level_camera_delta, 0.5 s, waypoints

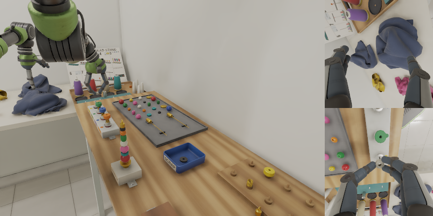R -303 303 877, -8 100 -4, -84 -9 -53, 11, tips 0 -14 145, 12 14 146, -12 13 147. L -647 271 1029, -5 83 56, -10 55 -83, 126, tips 0 75 145, 12 -74 147, -12 -74 147. Base. Camera 419, 0 40 92, 100 -1 0

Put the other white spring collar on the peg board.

R608501428500513500489t500509497i500495498m500494498 L501499500500500500500 B500500500
